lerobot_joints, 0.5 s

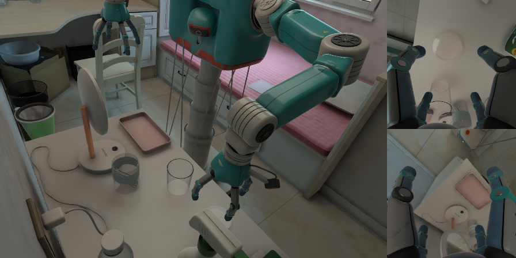R joints 92 20 -63 79 90 -100 -13, 449 9 270, 0 0 -100, 0 100 0, 126, tips 0 -73 123, 72 0 123, 0 72 123, -72 0 123. L joints 48 82 -59 77 -84 72 71, 460 561 111, 6 -5 -100, 40 92 -2, 102, tips 0 58 123, 58 0 123, 0 -58 123, -58 0 123. Torso joints 481. Camera 772 772 574, -54 -58 -61, -78 61 12
{"right_j1.pos": 91.8, "right_j2.pos": 20.2, "right_j3.pos": -62.9, "right_j4.pos": 79.2, "right_j5.pos": 89.9, "right_j6.pos": -100.1, "right_j7.pos": -12.9, "right_grip.pos": 100, "right_thumb_x.pos": 0.0, "right_thumb_y.pos": -72.5, "right_thumb_z.pos": 123.2, "right_index_x.pos": 72.4, "right_index_y.pos": 0.0, "right_index_z.pos": 123.3, "right_middle_x.pos": 0.0, "right_middle_y.pos": 72.4, "right_middle_z.pos": 123.3, "right_ring_x.pos": -72.4, "right_ring_y.pos": 0.0, "right_ring_z.pos": 123.3, "left_j1.pos": 48.3, "left_j2.pos": 82.0, "left_j3.pos": -59.4, "left_j4.pos": 76.8, "left_j5.pos": -84.3, "left_j6.pos": 71.5, "left_j7.pos": 70.9, "left_grip.pos": 81, "left_thumb_x.pos": 0.0, "left_thumb_y.pos": 57.9, "left_thumb_z.pos": 123.3, "left_index_x.pos": 57.8, "left_index_y.pos": 0.0, "left_index_z.pos": 123.3, "left_middle_x.pos": 0.0, "left_middle_y.pos": -57.8, "left_middle_z.pos": 123.4, "left_ring_x.pos": -58.1, "left_ring_y.pos": 0.0, "left_ring_z.pos": 123.2, "t1.pos": 481.1}

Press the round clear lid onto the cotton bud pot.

{"right_j1.pos": 91.8, "right_j2.pos": 20.2, "right_j3.pos": -62.9, "right_j4.pos": 79.2, "right_j5.pos": 90.0, "right_j6.pos": -100.2, "right_j7.pos": -13.0, "right_grip.pos": 100, "right_thumb_x.pos": 0.0, "right_thumb_y.pos": -72.5, "right_thumb_z.pos": 123.2, "right_index_x.pos": 72.3, "right_index_y.pos": 0.0, "right_index_z.pos": 123.3, "right_middle_x.pos": 0.0, "right_middle_y.pos": 72.3, "right_middle_z.pos": 123.3, "right_ring_x.pos": -72.3, "right_ring_y.pos": 0.0, "right_ring_z.pos": 123.3, "left_j1.pos": 48.3, "left_j2.pos": 79.0, "left_j3.pos": -62.5, "left_j4.pos": 72.2, "left_j5.pos": -84.7, "left_j6.pos": 70.9, "left_j7.pos": 68.1, "left_grip.pos": 81, "left_thumb_x.pos": 0.0, "left_thumb_y.pos": 58.1, "left_thumb_z.pos": 123.5, "left_index_x.pos": 58.1, "left_index_y.pos": 0.0, "left_index_z.pos": 123.3, "left_middle_x.pos": 0.0, "left_middle_y.pos": -58.2, "left_middle_z.pos": 123.3, "left_ring_x.pos": -57.9, "left_ring_y.pos": 0.0, "left_ring_z.pos": 123.8, "t1.pos": 480.5}
